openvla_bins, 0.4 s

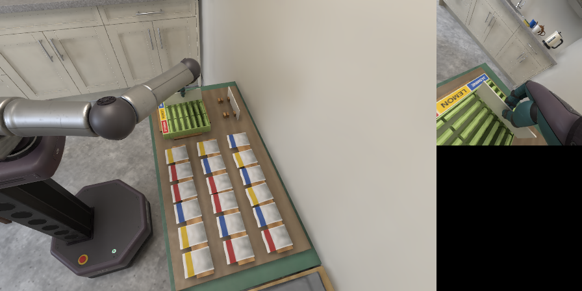R -161 -235 989, 2 52 86, -46 -75 47, 0, tips 17 40 124, 23 54 125, 8 50 125, -11 43 56, -22 42 51. Base. Camera 808, 3 -57 -82

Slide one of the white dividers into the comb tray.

128 130 131 128 129 127 0 128 128 128 128 128 128 128 128 128 128 128 128 128 128 128 128 128 128
